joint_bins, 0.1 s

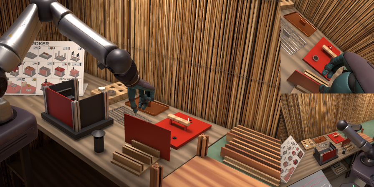R joints -6 61 -78 115 109 72 -102, 427 -300 185, 3 -1 -100, 97 -23 4, 20, tips 15 29 124, 23 64 125, 7 65 125, -10 40 66, -21 39 59. Torso joints 785. Base. Camera -473 -705 654, 84 37 -39, 41 -91 2

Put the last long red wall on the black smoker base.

133 130 131 125 130 129 125 55 128 128 128 128 128 128 128 128 128 128 128 128 128 128 128 128 128 128 128
